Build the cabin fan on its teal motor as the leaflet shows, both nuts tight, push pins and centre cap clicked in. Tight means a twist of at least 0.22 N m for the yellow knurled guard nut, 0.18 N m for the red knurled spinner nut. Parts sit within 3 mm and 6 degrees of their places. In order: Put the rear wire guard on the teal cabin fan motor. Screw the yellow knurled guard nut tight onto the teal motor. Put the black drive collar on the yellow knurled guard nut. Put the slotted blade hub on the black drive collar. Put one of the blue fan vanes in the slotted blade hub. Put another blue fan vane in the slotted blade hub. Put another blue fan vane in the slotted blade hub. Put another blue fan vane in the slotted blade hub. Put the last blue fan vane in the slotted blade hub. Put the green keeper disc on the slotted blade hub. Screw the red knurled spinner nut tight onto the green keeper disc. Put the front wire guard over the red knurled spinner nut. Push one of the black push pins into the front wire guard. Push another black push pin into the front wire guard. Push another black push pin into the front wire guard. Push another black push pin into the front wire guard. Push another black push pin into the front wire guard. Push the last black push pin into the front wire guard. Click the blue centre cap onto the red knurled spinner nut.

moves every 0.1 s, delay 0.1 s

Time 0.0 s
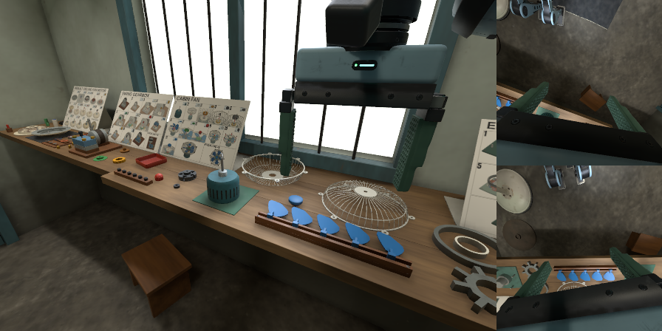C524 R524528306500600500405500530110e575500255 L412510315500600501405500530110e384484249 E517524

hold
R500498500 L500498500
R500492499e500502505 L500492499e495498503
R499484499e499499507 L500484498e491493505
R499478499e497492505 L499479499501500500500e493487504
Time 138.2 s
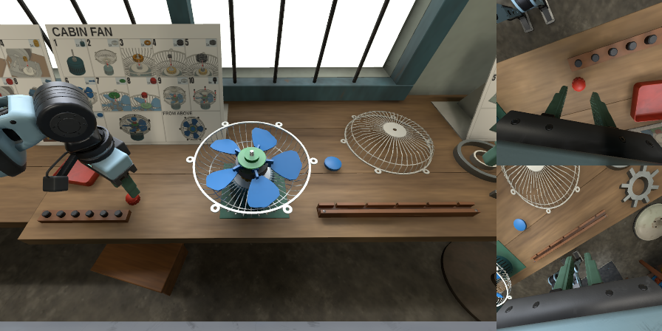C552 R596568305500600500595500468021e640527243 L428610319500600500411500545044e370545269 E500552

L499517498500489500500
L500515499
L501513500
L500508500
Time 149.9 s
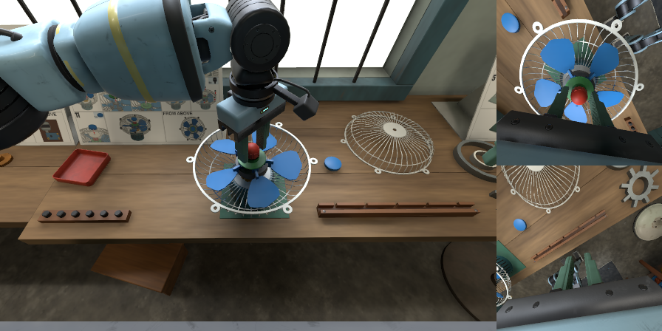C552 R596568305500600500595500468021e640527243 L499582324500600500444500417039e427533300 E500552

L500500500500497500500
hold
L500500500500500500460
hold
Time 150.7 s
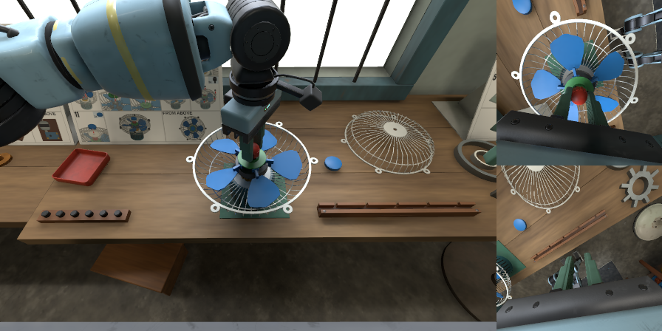C552 R596567305500600500595500468021e640527243 L499582324500600500450500414027e427532300 E500552

L500500500500541500500e500502500
L500500500500554499500
L500500500500557499500e499501500
L500500500500557500500
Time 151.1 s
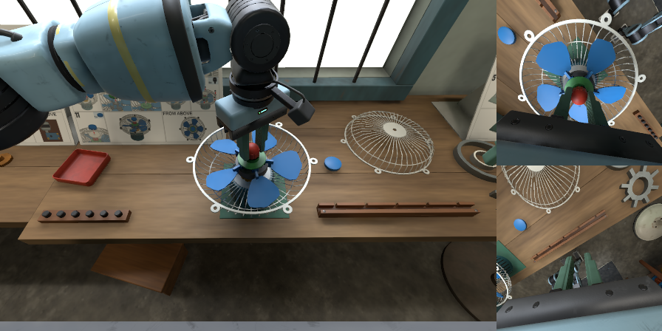C552 R596568305500600500595500468021e640527243 L499582324500600500409500459027e427533300 E500552

L500500500500557500500
L500500500500557499500
L500500500500558499500e499501500
L500500500500557500500
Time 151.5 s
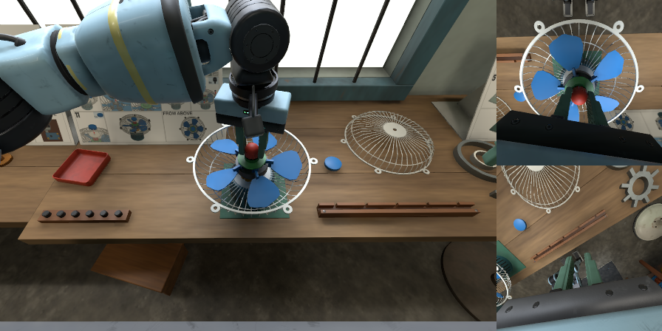C552 R596568305500600500595500468021e640527243 L499582324500600500410500544027e427535300 E500552

L500500500500557500500
L500500500500558499500e499500500
L500500500500557499500
L500500500500557500500
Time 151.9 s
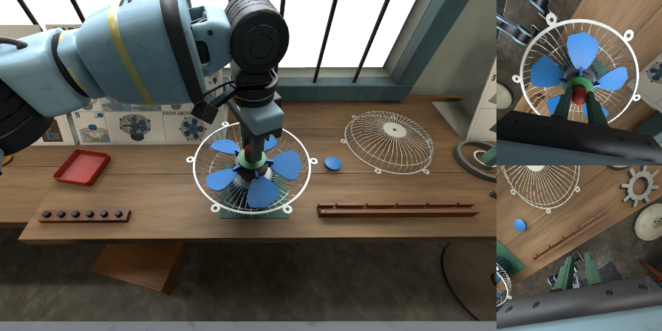C552 R596568305500600500595500468021e640527243 L499582324500600500476500597027e426535300 E500552

L500500500500557500500
L500500500500557500500e500501500
L500500500500557500500
L500500500500557500500
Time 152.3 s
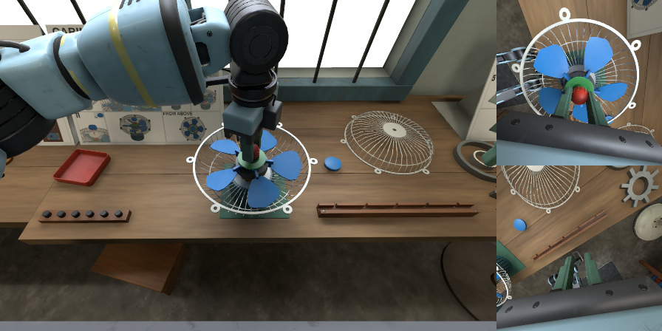C552 R596568305500600500595500468021e640527243 L499582324500600500559500581027e427536300 E500552

L500500500500557500500e500500500
L500500500500557499500
L500500500500558499500
L500500500500558500500e500501500
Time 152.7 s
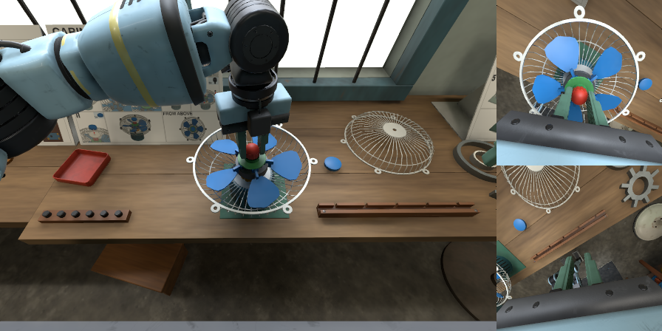C552 R596568305500600500595500468021e640527243 L499582324500600500598500518027e427537300 E500552

L500500500500557500500
L500500499500557499500
L500500499500557499500e499500500
L500500500500540500500
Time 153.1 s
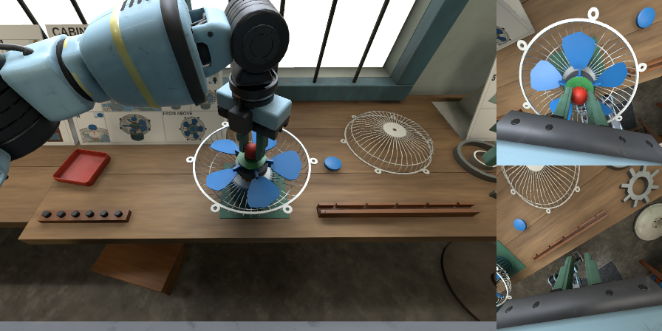C552 R596568305500600500595500468021e640527243 L499582324500600500577500436027e427538300 E500552

L500500500500516500500
hold
hold
L500500500500500500512
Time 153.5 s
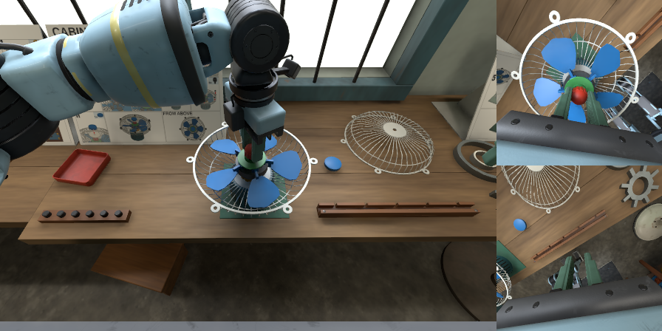C552 R596568305500600500595500468021e640527243 L499582324500600500550500413027e427537300 E500552

hold
hold
hold
L500500500500493500500
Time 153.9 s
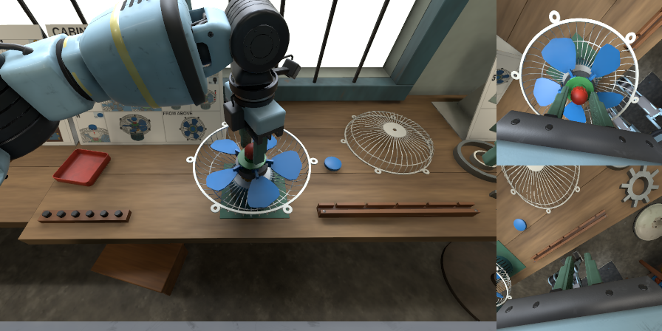C552 R596568305500600500595500468021e640527243 L499582324500600500549500413039e427537300 E500552

L500500500500472500500
L500500500500453500500
L500500500500446500500e500498500
L500500500500445500500
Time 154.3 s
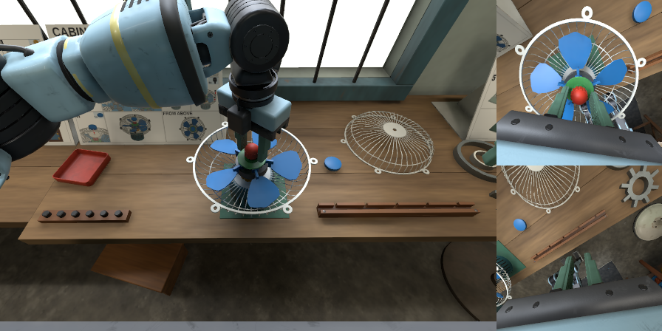C552 R596568305500600500595500468021e640527243 L499582324500600500585500447039e427538300 E500552

L499500500500445500500e499498500
L499500500499445500500
L500500500499444500500e500498500
L500500500500445500500
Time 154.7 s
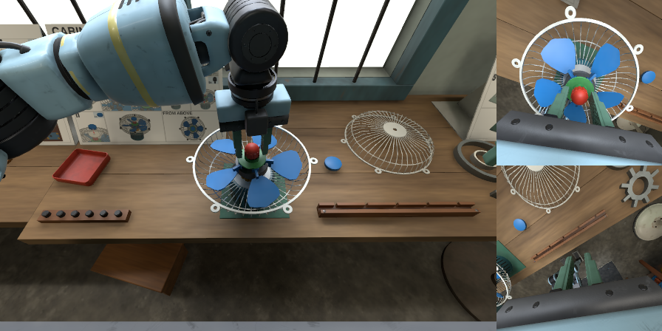C552 R596568305500600500595500468021e640527243 L499582324500600500596500528039e426537300 E500552

L500500499500445500500
L500500499500445500500e500497500
L500500500500444501500
L500500500499444500500
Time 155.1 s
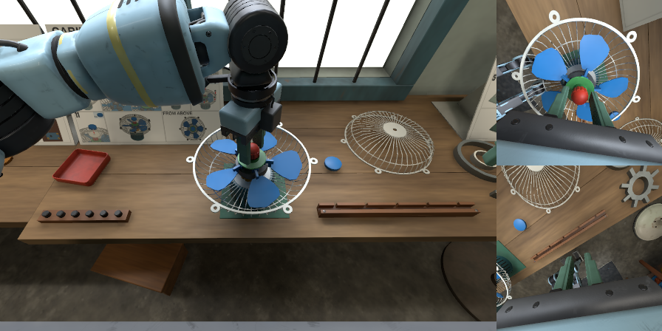C552 R596568305500600500595500468021e640527243 L499582324500600500533500595039e426536300 E500552

L500500500499445500500e501497500
L500500500500445500500
L500500500500445500500
L500501500500446500500e500498500
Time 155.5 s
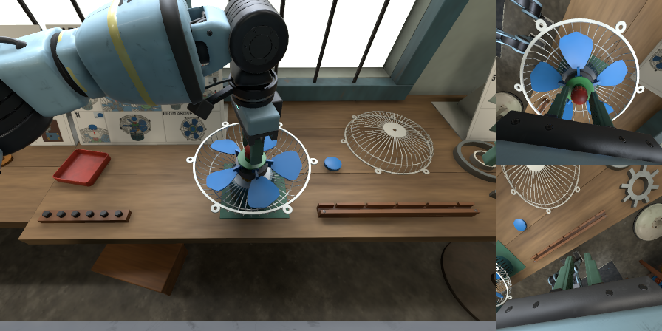C552 R596568305500600500595500468021e640527243 L499582324500600500450500587039e426536300 E500552

L500500500500445500500
L500499499499444500500
L500500500499445500500e501497500
L500500500500445500500
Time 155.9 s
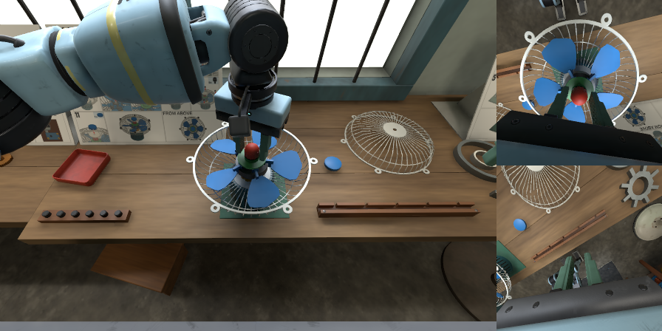C552 R596568305500600500595500468021e640527243 L499582324500600500402500521039e426534300 E500552

L500500500500445500500
L500500500500445500500e501497500
L500500500499444500500
L501500500500444500500
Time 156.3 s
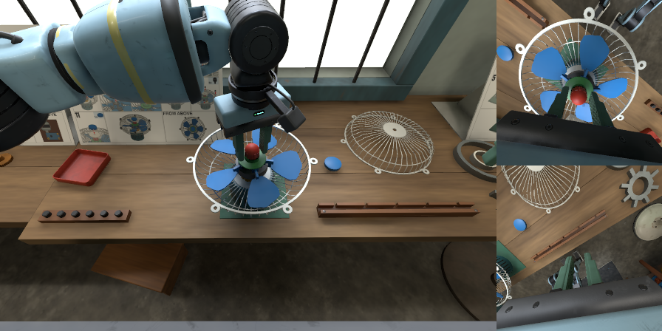C552 R596568305500600500595500468021e640527243 L499582324500600500413500450039e426534300 E500552

L500501500500444500500e501495500
L500500500500452500500
L500499500500473500500
L500500500500492500500
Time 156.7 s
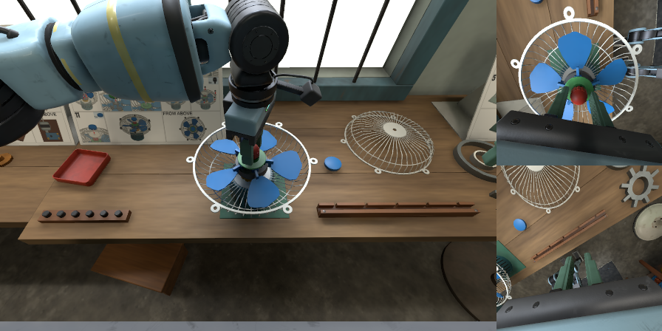C552 R596568305500600500595500468021e640527243 L499582324500600500472500404039e426532300 E500552

hold
L500500500
L500500500500500500461
hold
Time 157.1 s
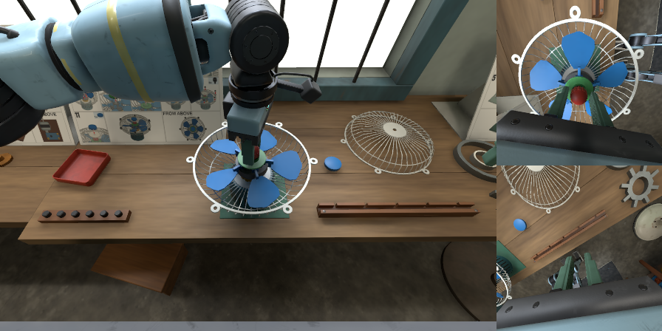C552 R596568305500600500595500468021e640527243 L499582324500600500473500404032e426532300 E500552

hold
hold
L500500500500507500500
L500500500500528500500
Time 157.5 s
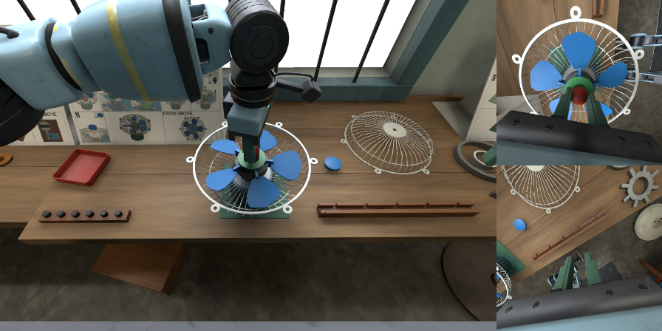C552 R596568305500600500595500468021e640527243 L499582324500600500470500405027e426532300 E500552

L500500499500547500500
L500500499500554500500e499503500
L500500499500555500500
L500500499500556500500
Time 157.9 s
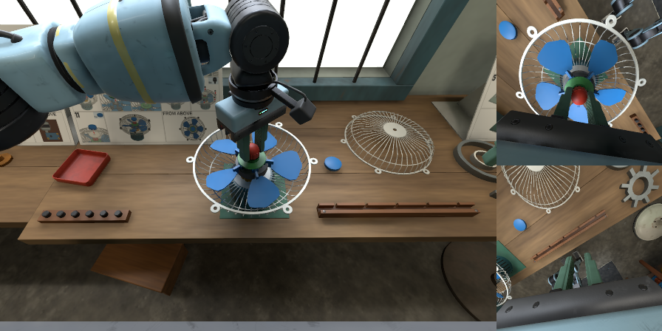C552 R596568305500600500595500468021e640527243 L499582324500600500417500444027e426533300 E500552

L500500500500555500500e500501500
L500500500500555500500
L500500499500555500500
L500500500500556500500e500501500
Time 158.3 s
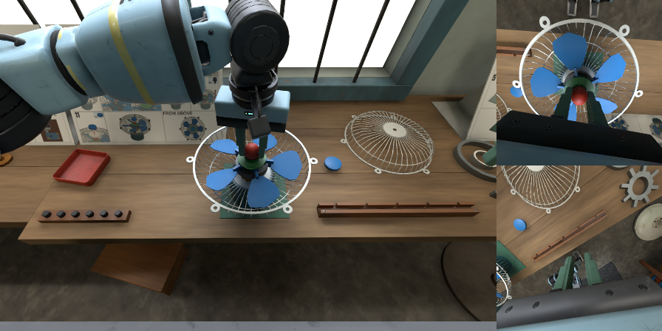C552 R596568305500600500595500468021e640527243 L499582324500600500406500535027e427535300 E500552

L500500500500556500500
L500500500500555500500
L500500500500555500500e500501500
L500500500500556499500
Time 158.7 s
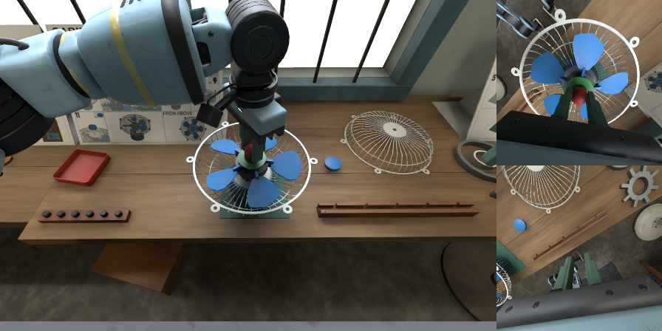C552 R596568305500600500595500468021e640527243 L499583324500600500464500593027e427536300 E500552

L500500500500556499500
L500500500500555500500e500500500
L500500500500555500500
L500500500500555499500
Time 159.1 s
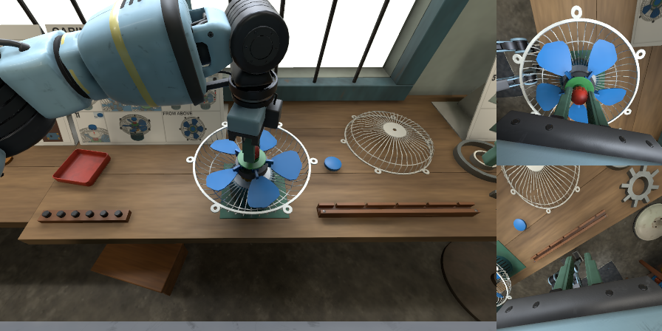C552 R596568305500600500595500468021e640527243 L499583324500600500546500589027e427536300 E500552

L500500500500555499500e499501500
L500500500500555500500
L500500500500556500500
L500500500500555499500
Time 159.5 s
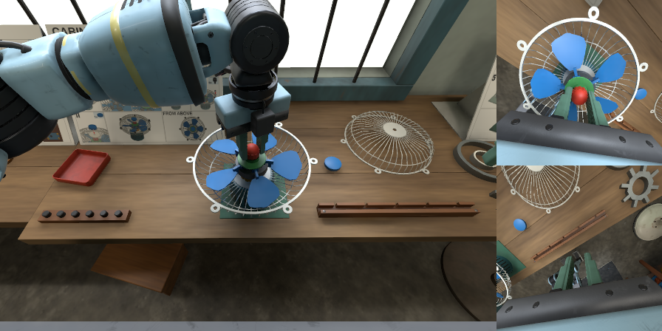C552 R596568305500600500595500468021e640527243 L499583324500600500594500534027e427537300 E500552

L500500500500555499500e499499500
L500500500500556499500
L500500500500555499500
L500500500500555499500
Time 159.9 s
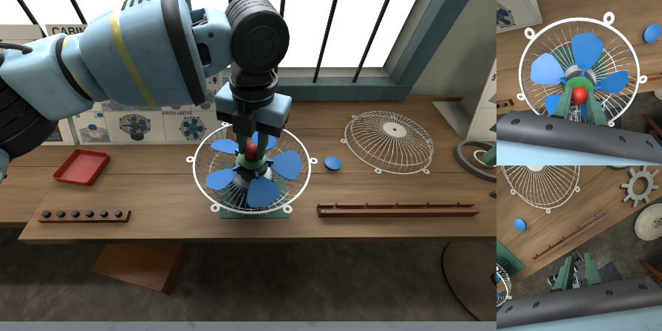C552 R596568305500600500595500468021e640527243 L499583324500600500588500453027e427537300 E500552

L500500500500549499500e499499500
L500500500500528499500
hold
hold
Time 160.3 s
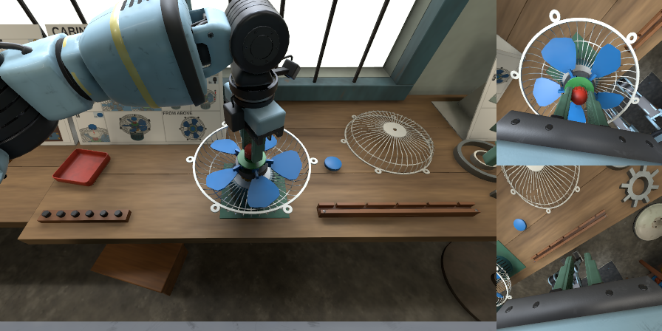C552 R596568305500600500595500468021e640527243 L499583324500600500549500413027e427537300 E500552

L500500500500500500512
hold
hold
hold
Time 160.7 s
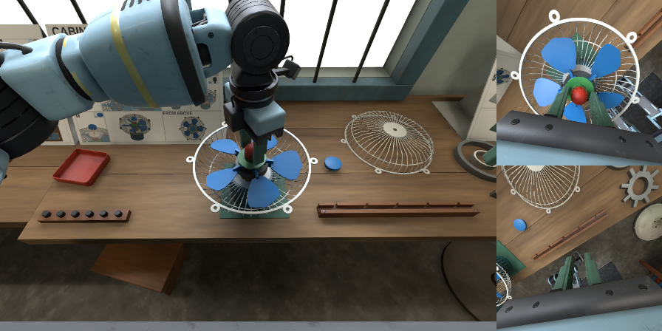C552 R596568305500600500595500468021e640527243 L499583324500600500549500413039e427537300 E500552

hold
L500500500500483500500
L500500500500460500500
L500500500500448500500
L500500500500445500500e500498500
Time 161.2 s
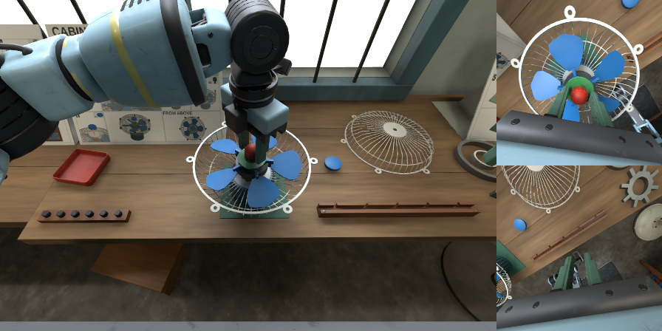C552 R596568305500600500595500468021e640527243 L499583324500600500572500431039e427537300 E500552

L500500500499445500500
L500500500500445500500
L500500500500445500500e500497500
L500500500500445500500
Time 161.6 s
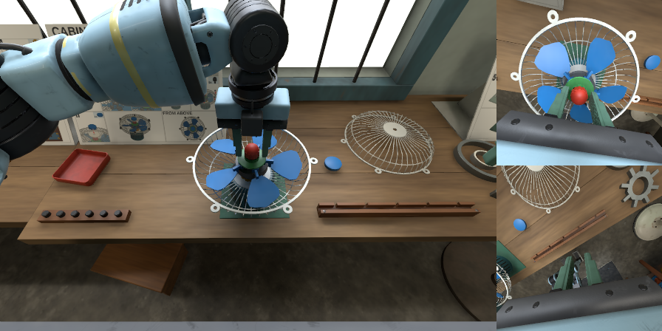C552 R596568305500600500595500468021e640527243 L499582324500600500600500508039e427537300 E500552

L499499500500444500500
L500500500499445500500e501497500
L500500500499444500500
L500500500500444501500
